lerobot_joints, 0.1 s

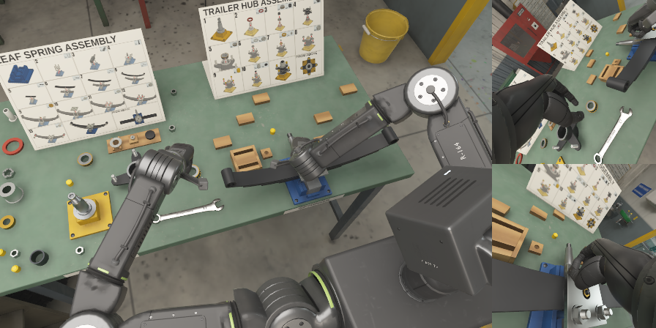R joints 112 2 -127 109 66 -76 137, 480 1 95, 7 -3 -100, 91 -41 7, 0, tips 20 47 81, 16 43 92, 6 37 56, -8 35 50, -18 34 45. L joints 133 85 -122 124 89 -60 16, 452 311 232, 1 0 -100, -91 42 -1, 6, tips 12 -26 104, 13 -52 105, 5 -36 63, -8 -34 56, -18 -33 50. Torso joints 712. Base. Camera 39 318 988, 45 -17 -88, -30 -95 3
{"right_j1.pos": 111.7, "right_j2.pos": 2.3, "right_j3.pos": -127.5, "right_j4.pos": 109.3, "right_j5.pos": 66.0, "right_j6.pos": -76.2, "right_j7.pos": 136.7, "right_grip.pos": 0, "right_thumb_x.pos": 20.1, "right_thumb_y.pos": 47.4, "right_thumb_z.pos": 80.7, "right_index_x.pos": 16.3, "right_index_y.pos": 42.7, "right_index_z.pos": 91.8, "right_middle_x.pos": 5.5, "right_middle_y.pos": 36.7, "right_middle_z.pos": 56.0, "right_ring_x.pos": -8.5, "right_ring_y.pos": 34.7, "right_ring_z.pos": 49.9, "right_little_x.pos": -18.0, "right_little_y.pos": 33.7, "right_little_z.pos": 45.1, "left_j1.pos": 132.5, "left_j2.pos": 84.7, "left_j3.pos": -122.4, "left_j4.pos": 123.8, "left_j5.pos": 88.5, "left_j6.pos": -60.1, "left_j7.pos": 15.8, "left_grip.pos": 7, "left_thumb_x.pos": 12.4, "left_thumb_y.pos": -26.0, "left_thumb_z.pos": 104.2, "left_index_x.pos": 12.9, "left_index_y.pos": -51.9, "left_index_z.pos": 105.0, "left_middle_x.pos": 5.4, "left_middle_y.pos": -36.4, "left_middle_z.pos": 62.5, "left_ring_x.pos": -8.1, "left_ring_y.pos": -33.7, "left_ring_z.pos": 55.6, "left_little_x.pos": -17.7, "left_little_y.pos": -32.9, "left_little_z.pos": 49.8, "t1.pos": 711.8, "forward.pos": 0.0, "left.pos": 0.0, "turn_left.pos": 0.0}

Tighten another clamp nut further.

{"right_j1.pos": 112.1, "right_j2.pos": 2.7, "right_j3.pos": -128.3, "right_j4.pos": 110.3, "right_j5.pos": 65.9, "right_j6.pos": -76.2, "right_j7.pos": 138.0, "right_grip.pos": 0, "right_thumb_x.pos": 18.6, "right_thumb_y.pos": 55.0, "right_thumb_z.pos": 79.2, "right_index_x.pos": 21.4, "right_index_y.pos": 23.0, "right_index_z.pos": 73.3, "right_middle_x.pos": 5.5, "right_middle_y.pos": 36.3, "right_middle_z.pos": 58.7, "right_ring_x.pos": -8.6, "right_ring_y.pos": 34.2, "right_ring_z.pos": 52.2, "right_little_x.pos": -17.3, "right_little_y.pos": 33.2, "right_little_z.pos": 47.1, "left_j1.pos": 132.5, "left_j2.pos": 84.2, "left_j3.pos": -122.4, "left_j4.pos": 123.9, "left_j5.pos": 88.5, "left_j6.pos": -60.1, "left_j7.pos": 16.3, "left_grip.pos": 7, "left_thumb_x.pos": 12.0, "left_thumb_y.pos": -26.2, "left_thumb_z.pos": 104.6, "left_index_x.pos": 12.5, "left_index_y.pos": -52.5, "left_index_z.pos": 105.1, "left_middle_x.pos": 5.3, "left_middle_y.pos": -36.2, "left_middle_z.pos": 61.8, "left_ring_x.pos": -8.2, "left_ring_y.pos": -33.6, "left_ring_z.pos": 54.9, "left_little_x.pos": -17.3, "left_little_y.pos": -32.9, "left_little_z.pos": 49.8, "t1.pos": 710.9, "forward.pos": -0.1, "left.pos": 0.0, "turn_left.pos": 0.0}
